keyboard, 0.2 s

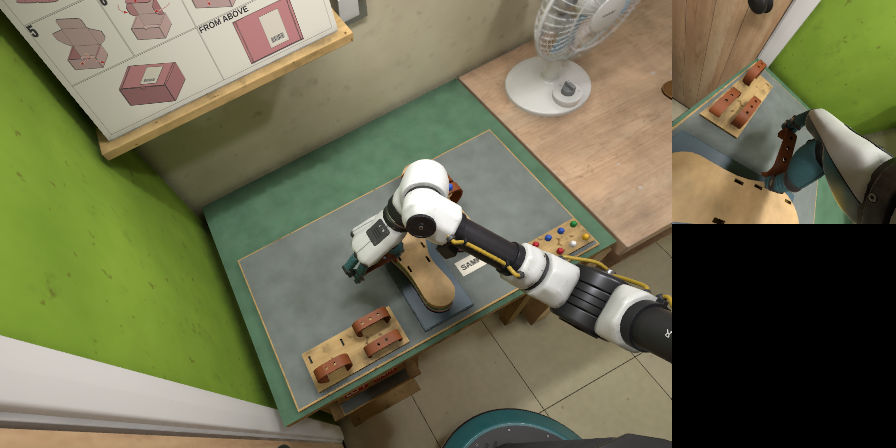R -51 779 325, -4 100 7, -89 0 -45, 79, tips 15 2 125, 23 98 127, 6 95 125, -10 43 56, -22 42 51. Base. Camera 896, -15 87 47, 99 17 0

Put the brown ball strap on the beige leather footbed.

> d28 w35 i1 x15
